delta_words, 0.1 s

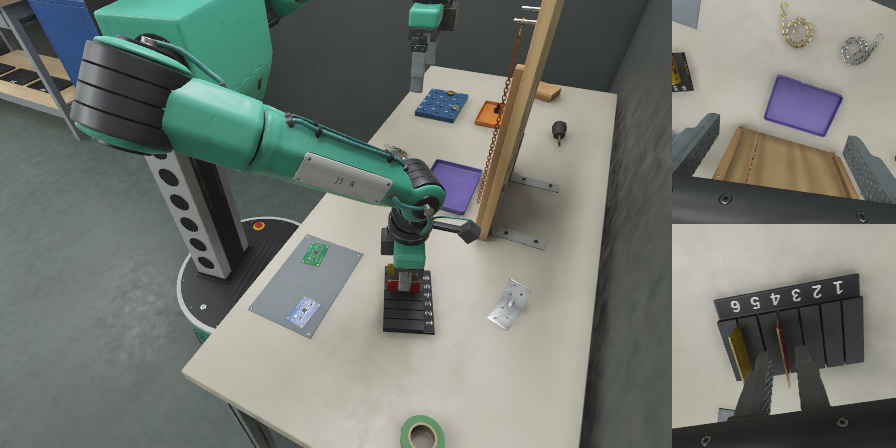R 89 591 453, -1 100 0, -11 0 -99, 20. L 143 333 731, 0 100 0, 34 0 94, 110. Camera 645, -4 70 71, 100 6 0

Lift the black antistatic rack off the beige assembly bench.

R up 20 ccw 1 open 40 L right 0 tipaway 0
